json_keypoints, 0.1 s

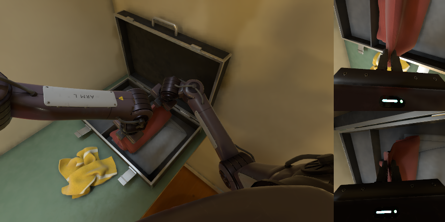R 612 -159 171, 47 13 -87, -75 -47 -47, 8. L 508 19 171, 41 23 -88, -77 -44 -47, 7. Base. Head -20 52. Camera 128 -27 761, 57 -21 -79, -34 -94 0
{"right": {"points": [555.5, -174.5, 275.7, 622.5, -153.0, 177.5, 601.9, -165.8, 164.5]}, "left": {"points": [458.3, -8.6, 276.9, 497.2, 12.9, 164.6, 518.0, 24.8, 177.3]}, "base": [0.0, 0.0, 0.000], "head": [-0.350, 0.908]}

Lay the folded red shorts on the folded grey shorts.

{"right": {"points": [542.7, -181.6, 266.9, 609.4, -160.4, 168.5, 589.7, -172.7, 156.0]}, "left": {"points": [444.4, -16.6, 268.3, 483.8, 5.3, 156.3, 503.5, 16.5, 168.4]}}
